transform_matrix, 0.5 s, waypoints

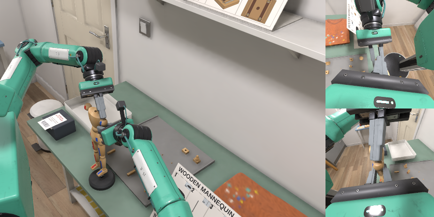R 405 170 1104, -29 86 -43, 94 33 2, 18. L 406 170 1159, 0 -71 -70, -100 1 -1, 0. Base. Camera 247 -639 1795, 34 73 -60, 92 -39 5
right matrix: -0.153 0.945 -0.290 0.405 0.400 0.328 0.856 0.170 0.904 0.015 -0.428 1.104; gripper: 0.018
left matrix: -0.019 -1.000 0.001 0.406 -0.702 0.013 -0.712 0.170 0.712 -0.014 -0.702 1.159; gripper: 0.000
base: 0.000 0.000 0.000

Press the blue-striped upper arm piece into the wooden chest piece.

right matrix: -0.146 0.947 -0.286 0.405 0.396 0.321 0.860 0.170 0.907 0.012 -0.422 1.101; gripper: 0.000
left matrix: -0.006 -1.000 -0.007 0.405 -0.718 0.009 -0.696 0.170 0.696 0.001 -0.718 1.175
